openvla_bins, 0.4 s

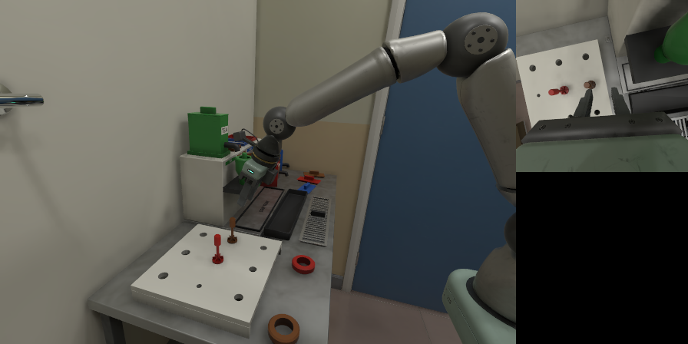R -33 71 670, -37 82 43, 41 -27 87, 35. Base. Camera 437, 3 -95 -31

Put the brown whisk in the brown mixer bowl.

108 142 113 129 126 127 80 128 128 128
